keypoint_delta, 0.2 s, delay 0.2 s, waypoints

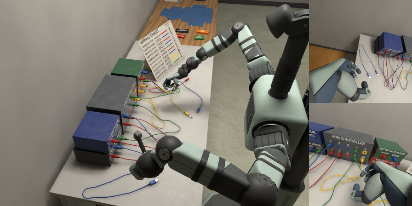R 77 915 1181, -18 83 -53, -88 10 46, 14, tips 14 21 90, 14 59 91, 6 36 62, -8 34 55. L -38 716 547, 30 53 80, 70 -69 19, 15, tips 14 -20 90, 14 -58 92, 5 -36 63, -8 -34 55. Base. Camera 1867, -1 65 76, 100 1 0

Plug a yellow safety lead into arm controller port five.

R513507501523501500510501494t500499500i500500500m500500500r500500500 L499500500497505498504499499t500500500m500500500r500500501 B500499500
